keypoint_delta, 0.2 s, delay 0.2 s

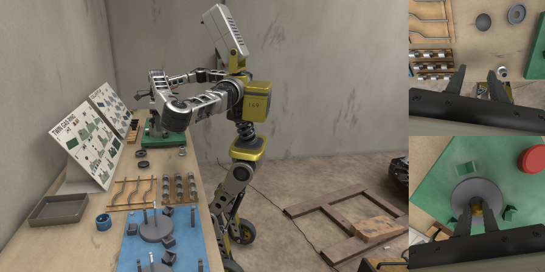R -287 501 1456, 0 100 0, 92 0 -38, 21. L -188 366 946, 0 100 0, 9 0 100, 42. Base. Camera 571, 0 40 92, 100 -1 0

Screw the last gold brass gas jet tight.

R500499500532500503468500497 L500500500 B500500500
